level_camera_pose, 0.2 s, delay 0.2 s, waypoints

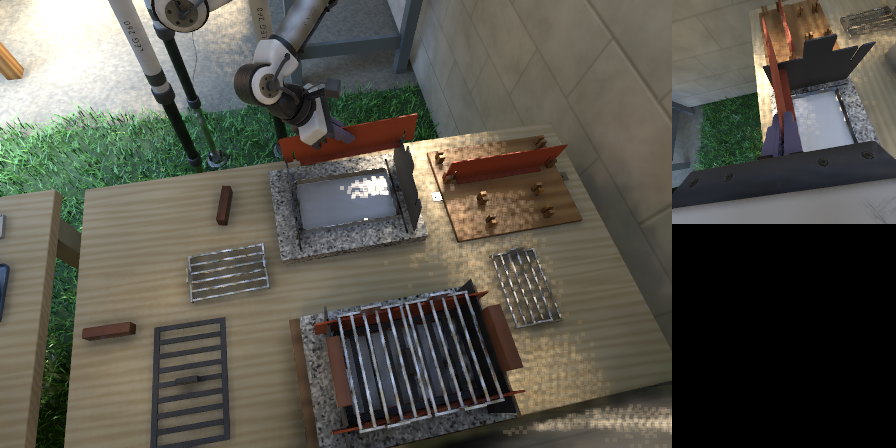R 41 659 517, 69 71 11, 18 -3 -98, 3. Base. Camera 824, 3 90 43, 100 -3 0
R510665379569571511518497402003 B500500500

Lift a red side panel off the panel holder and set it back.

R510658379570571511519497402000
